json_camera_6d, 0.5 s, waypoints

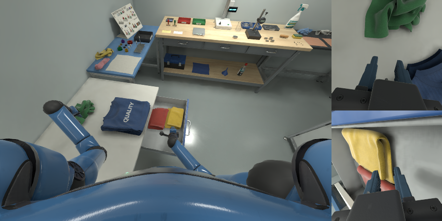R 60 168 958, 6 -20 98, -5 98 20, 30. L -610 48 754, -26 28 93, 73 -58 37, 36. Base. Head 0 57. Camera 1632, 0 -54 -84
{"right": {"position": [0.060, 0.168, 0.958], "rotation": [0.997, 0.063, -0.043, -0.053, 0.978, 0.203], "gripper": 0.030}, "left": {"position": [-0.610, 0.048, 0.754], "rotation": [-0.638, -0.768, 0.050, 0.725, -0.578, 0.374], "gripper": 0.036}, "base": [0.000, 0.000, 0.000], "head": [0.000, 0.999]}

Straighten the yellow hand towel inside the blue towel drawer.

{"right": {"position": [0.059, 0.170, 0.962], "rotation": [0.997, 0.064, -0.043, -0.054, 0.978, 0.204], "gripper": 0.030}, "left": {"position": [-0.619, 0.046, 0.755], "rotation": [-0.630, -0.775, 0.051, 0.733, -0.571, 0.370], "gripper": 0.036}, "base": [0.000, 0.000, 0.000], "head": [0.003, 1.000]}
